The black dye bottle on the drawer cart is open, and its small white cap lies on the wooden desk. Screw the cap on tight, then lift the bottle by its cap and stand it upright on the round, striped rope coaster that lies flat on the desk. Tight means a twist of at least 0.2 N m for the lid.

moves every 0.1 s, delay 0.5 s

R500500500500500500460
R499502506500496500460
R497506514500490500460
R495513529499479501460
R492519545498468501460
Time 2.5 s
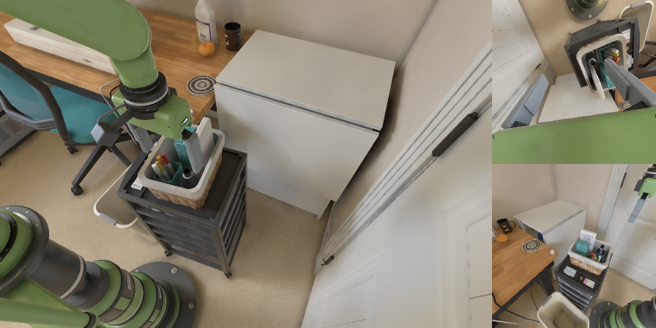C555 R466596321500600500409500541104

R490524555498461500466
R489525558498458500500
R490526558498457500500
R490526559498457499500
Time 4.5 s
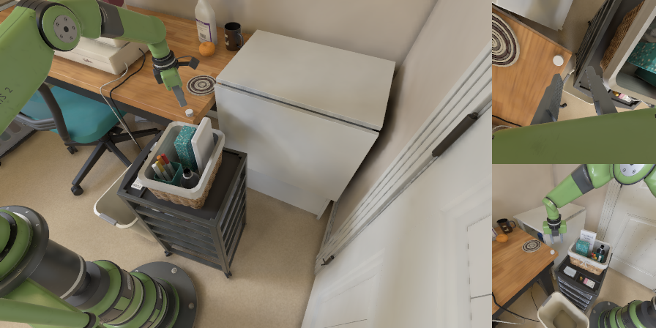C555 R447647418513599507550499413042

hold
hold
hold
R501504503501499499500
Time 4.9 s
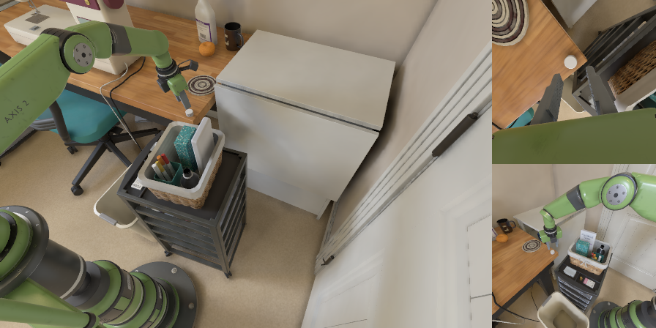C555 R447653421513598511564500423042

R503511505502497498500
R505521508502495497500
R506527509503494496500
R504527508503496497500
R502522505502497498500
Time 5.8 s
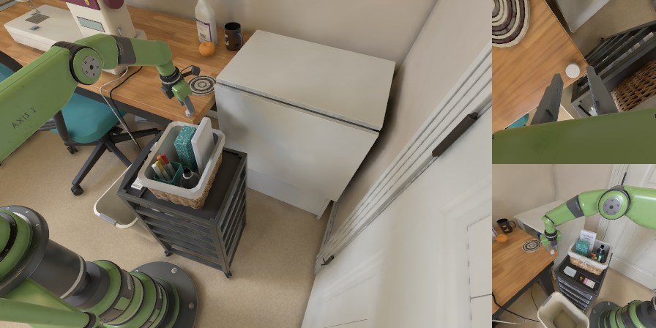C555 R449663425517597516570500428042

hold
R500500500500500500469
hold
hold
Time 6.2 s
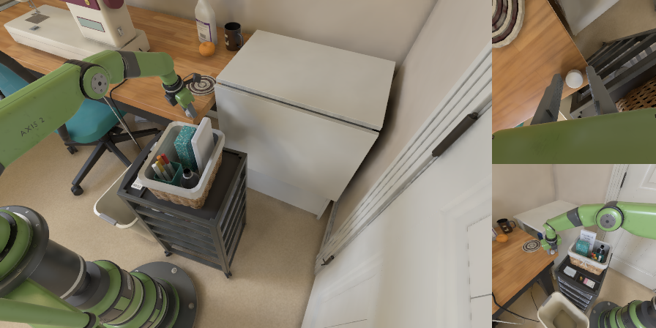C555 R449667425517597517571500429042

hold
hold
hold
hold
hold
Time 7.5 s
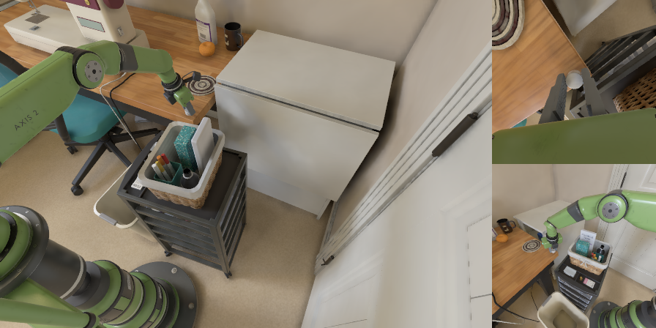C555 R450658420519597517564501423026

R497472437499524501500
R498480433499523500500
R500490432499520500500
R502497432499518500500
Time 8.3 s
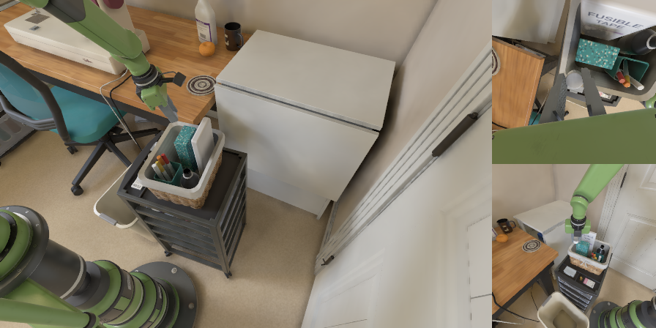C555 R449633375524597504511501401026

R510510473
R506507486500502500500
R503503495
hold
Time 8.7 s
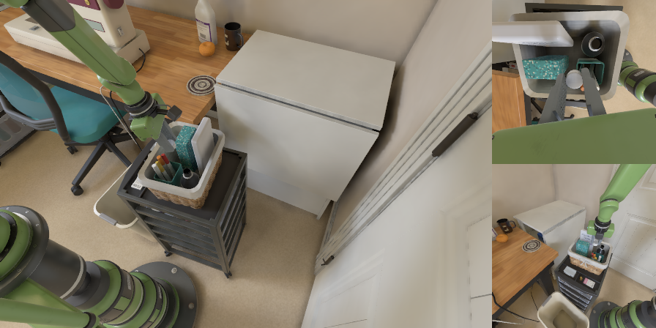C555 R452636353524597500495501400026

hold
R500500500
hold
hold
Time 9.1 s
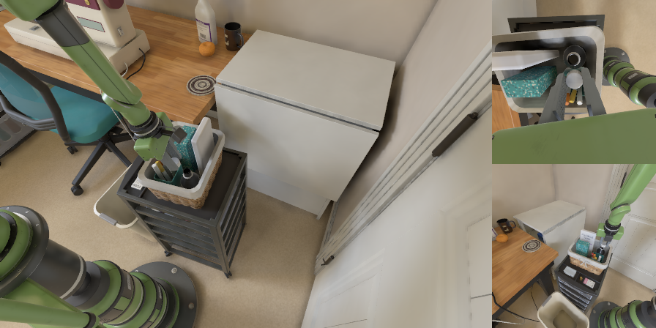C555 R455639346524597498491501400026

R503500500
R506500499499500500500
R512502498
R515504498
R514508498
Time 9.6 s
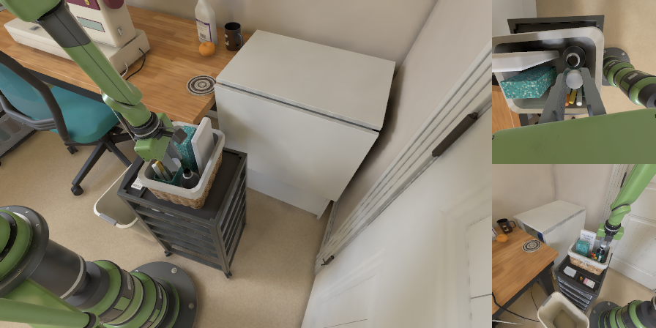C555 R455639346524597498491500400026

R509512500
R505514500
R502514500
R500511500
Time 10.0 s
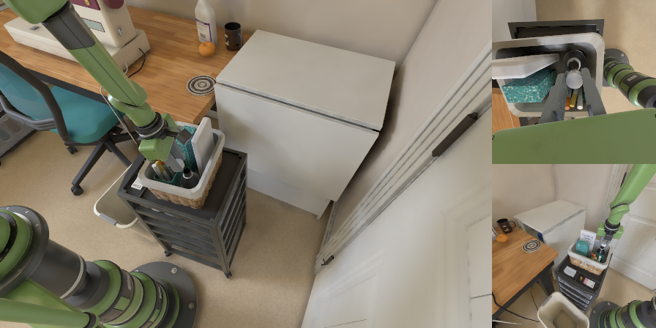C555 R460640345524597497491500400026

R500508500
R500505500
R500503500
hold
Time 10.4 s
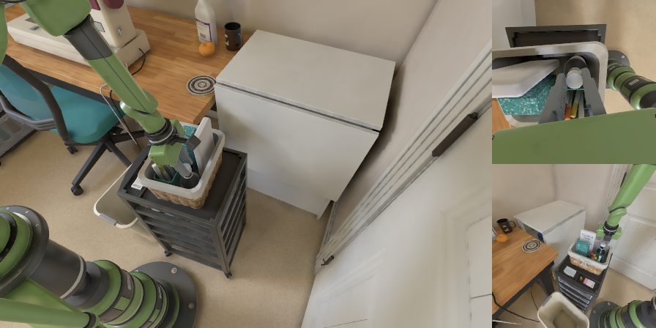C555 R462645345524597497491500400026

hold
R500501500
R500500500500500500515
hold
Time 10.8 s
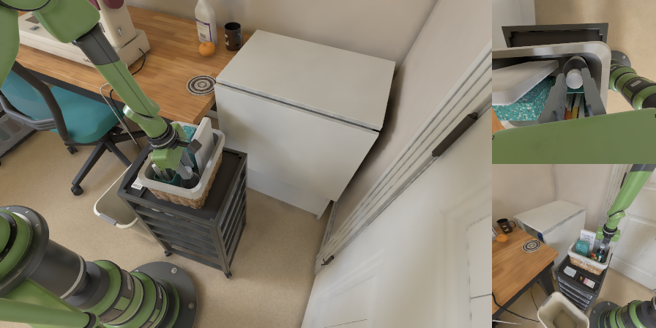C555 R462647345524597498491500400026

hold
hold
hold
R499500501501496502500
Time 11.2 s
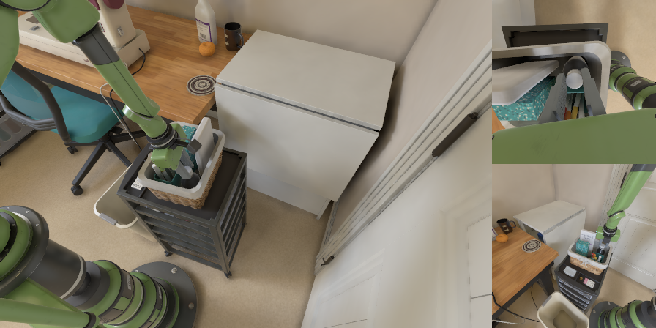C555 R462647345524597497491500400026

R499500501501491503500
R499500500500487505500
R498501500500485506500
R499501501500485506500
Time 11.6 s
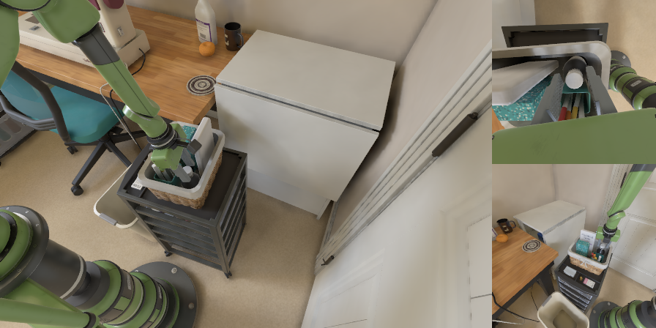C555 R462647345524597497491500400041

R499501500499486506500
R499501500498487506500
R498501500498486506500
R498501500498483507500
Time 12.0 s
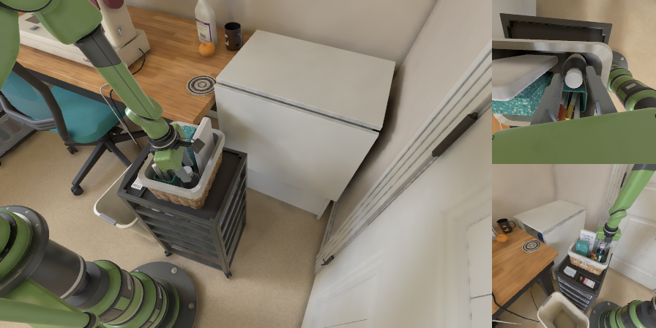C555 R461648345517599502510500400041

R497501500498481508500
R497500501498484506500
R498500500499489504469
R500500500499494502500
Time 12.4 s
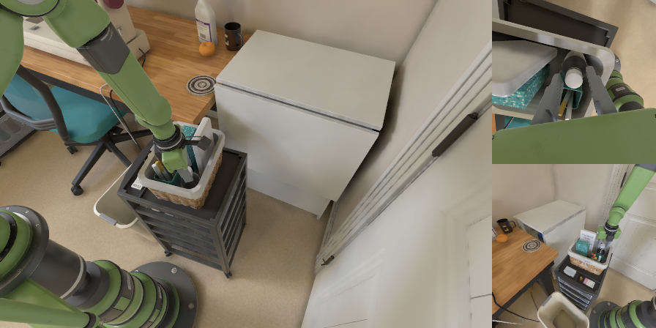C555 R461648345508600502528499404041

hold
R500500500
hold
hold
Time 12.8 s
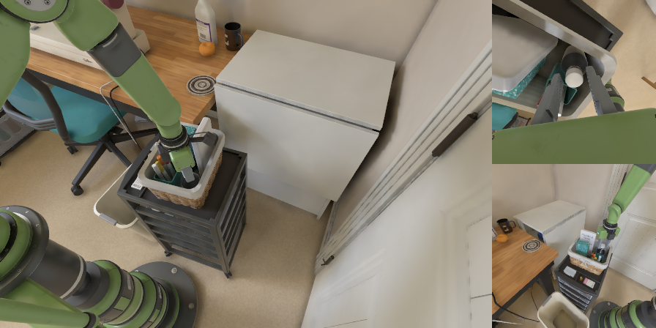C555 R460648345500600501546500411035

hold
hold
R500502500500507500500
R500504500500520500500
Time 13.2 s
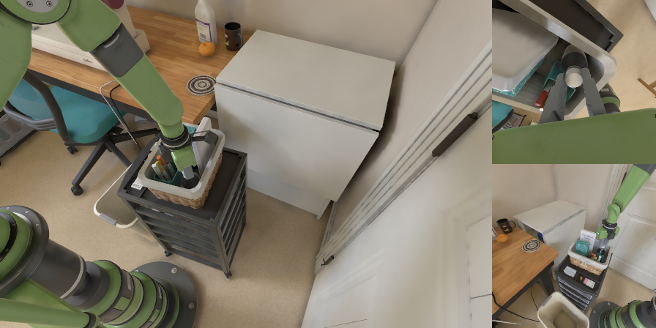C555 R460648345500600500547500412026

R500507500500533500500
R500508500500543500500
R500508500500548500500
R500508500500550500500
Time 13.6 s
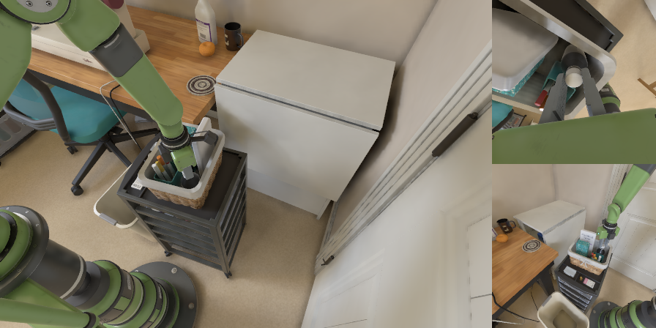C555 R460648345500600500545500411026

R499507500500549500500
R499507500500549500500
R499508499500550500500
R500508500501542500500
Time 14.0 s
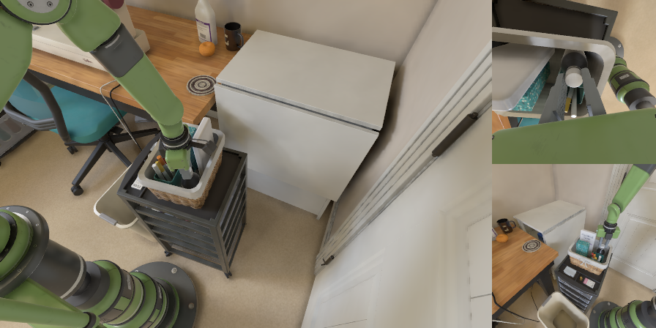C555 R460648345500600500491500400026

R500507500501529500500
R499507500500521500500
R499507500500518500500
R500508500500517500500
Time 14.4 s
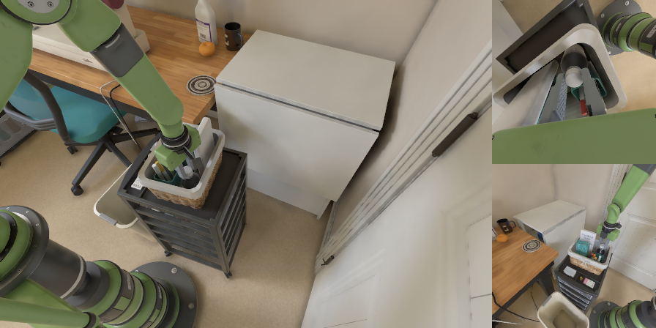C555 R460648345500600500430500429026

R500508500501517500500
R499508500501518500500
R499507500501527500500
R500507500500539500500
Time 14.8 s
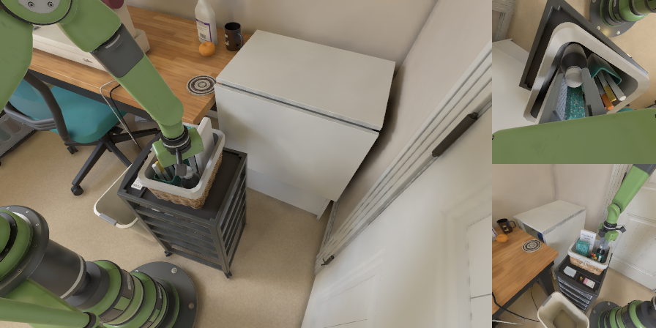C555 R460648345501600500410500457026

R500508500500547500500
R500508500501550500500
R499507500501546500500
R500507500501535500500
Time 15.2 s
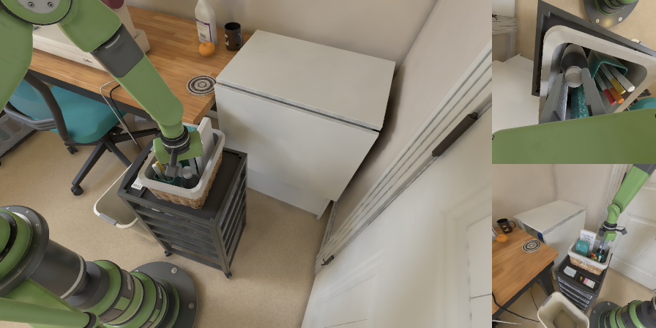C555 R460648345501600500400501491026

R500507500500524500500
R500508500500519500500
R499508500501517500500
R499508500501517500500
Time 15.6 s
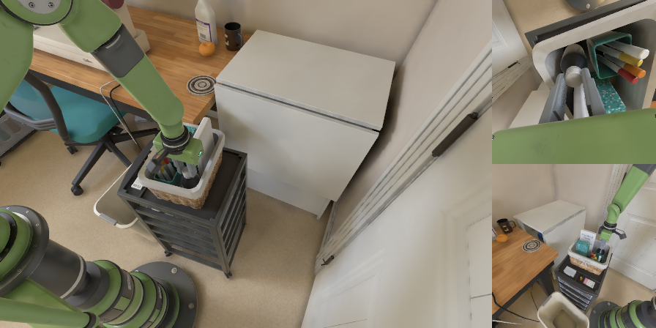C555 R460649345500600500415500552026

R500507500500517500500
R500507500500523500500
R499507500501535500500
R499508500501544500500
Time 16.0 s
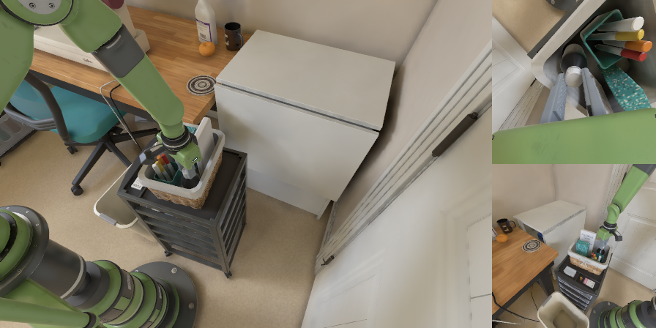C555 R460649345500600500431500573026

R500508500500549500500
R500508500500550500500
R500507500501550500500
R499507499501550500500
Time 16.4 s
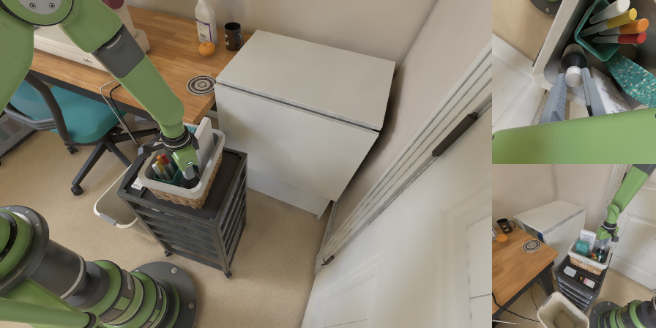C555 R460649345500600500464500593026

R500507500500550500500
R500507500500550500500
R500507500500550500500
R499508499500550499500
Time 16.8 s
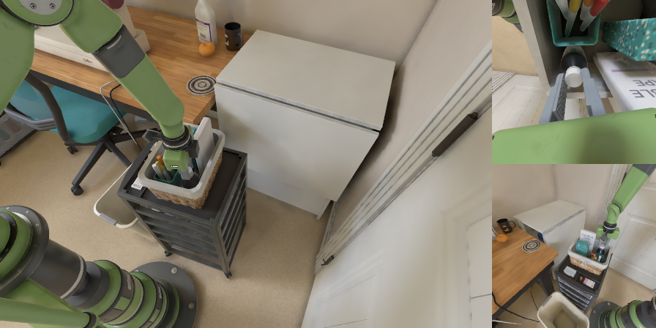C555 R460649345500600500532500595026

R499508499500549500500
R500500500500484500500
hold
hold
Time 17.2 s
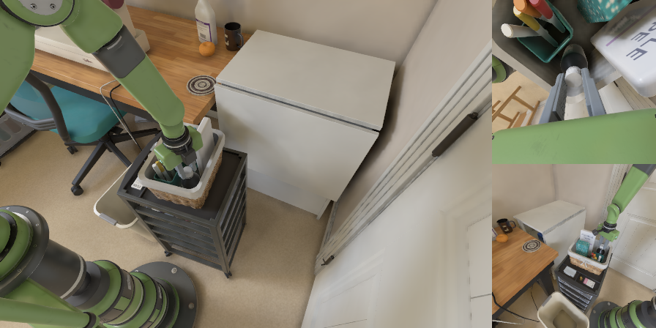C555 R461649345500600500580500560026

hold
hold
R500504500
R499508499
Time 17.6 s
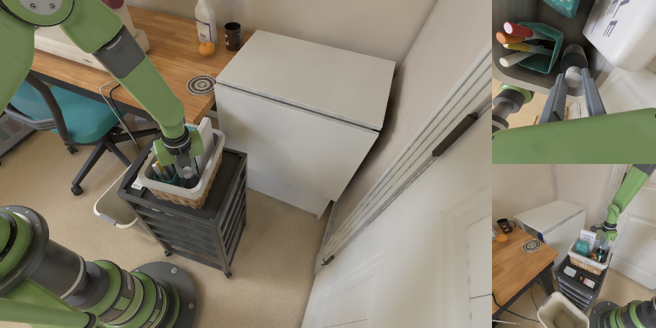C555 R460649345500600500584500554026

R498511498
R498513498500502500500
R498514498500507500500
R498514498500514500500
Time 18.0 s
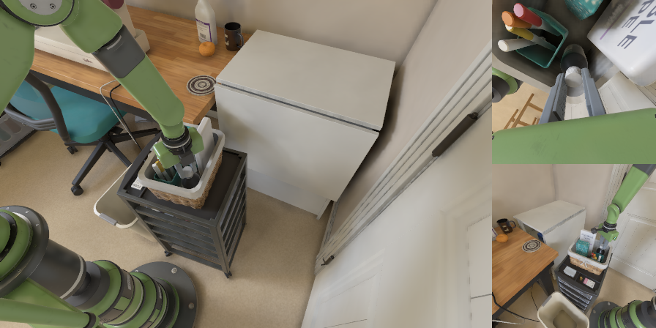C555 R460649345500600500582500558026

R498514498500517500500
R498514498500517501500
R498514498500513501500
R498514498500509501500
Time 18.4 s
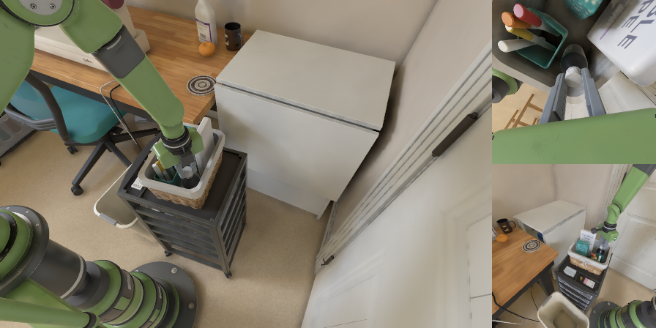C555 R460649345500600500585500553026

R498514498499506501500
R497514498499506501500
R497513498500506500500
R497513497500506500500
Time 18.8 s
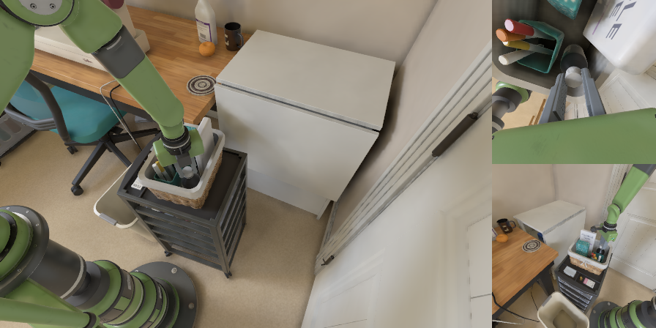C555 R461649345500600501593500537026

hold
hold
hold
R499507499
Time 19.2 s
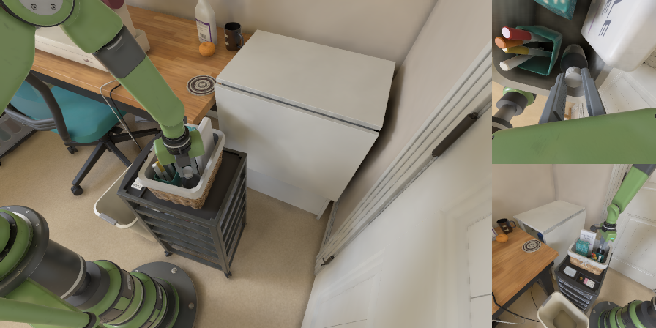C555 R461649345501600501595499530026

R500502500499501501515
R500500500
hold
hold
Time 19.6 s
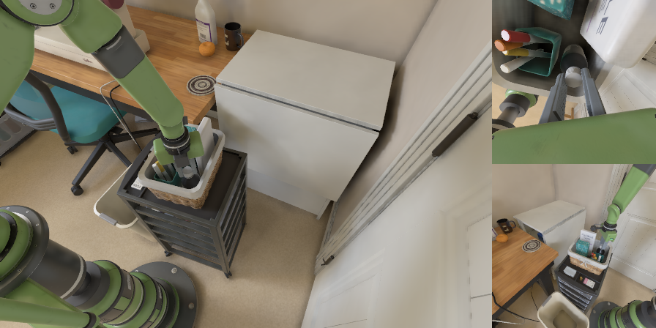C555 R461649345501600501596499529026

hold
hold
R500500500501500500500
R500500501503499501500
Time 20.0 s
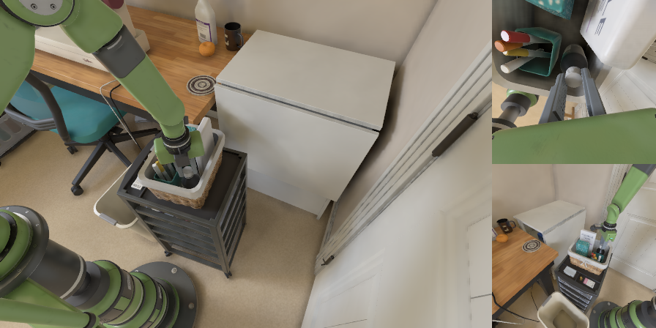C555 R460649345500600500596500528035

R499500501505498503500
R499499502509497504500
R499499502511497504500
R500499502513497504500
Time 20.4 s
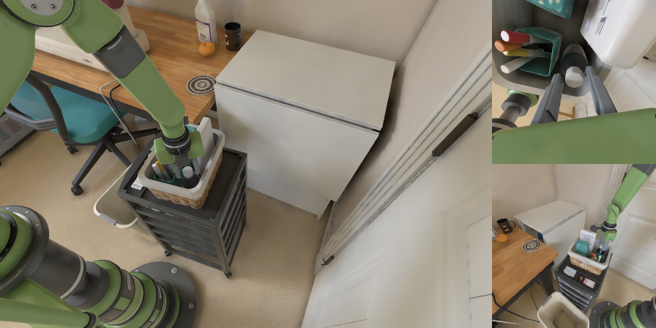C555 R460649345500600501596500528041

R499499502514497505500
R499499503516497506500
R499498504519498506500
R499498504524499508500
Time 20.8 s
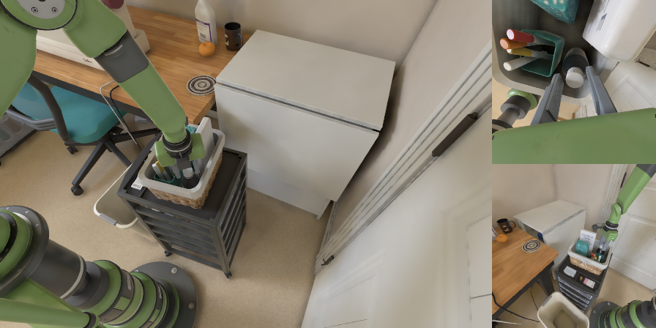C555 R460649346495599511595502531041

R499496505532500511500
R500494505539501513500
R500492505543501514500
R500491503541501514500
